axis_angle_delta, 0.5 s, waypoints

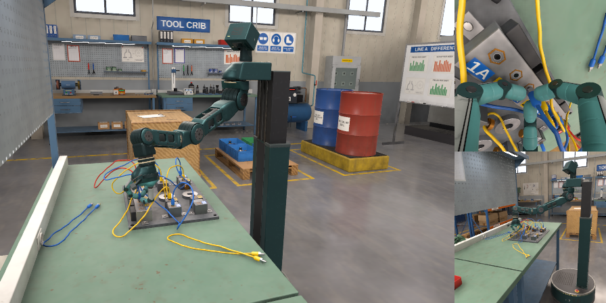R 548 345 921, 21 -35 -91, 46 -79 41, 13, tips 0 -15 136, 13 7 136, -13 7 136. Base. Camera 569 1611 1414, -27 -93 -24, -96 27 2

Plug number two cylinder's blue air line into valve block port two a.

position: 0.1 -0.2 -0.1; rotation: 0.88 0.44 -0.21 10.8; gripper: 0.0; thumb: 0.0 -0.1 0.0; index: -0.6 -0.3 -0.7; middle: 0.8 -0.4 -0.8
base: 0.0 0.0 0.0
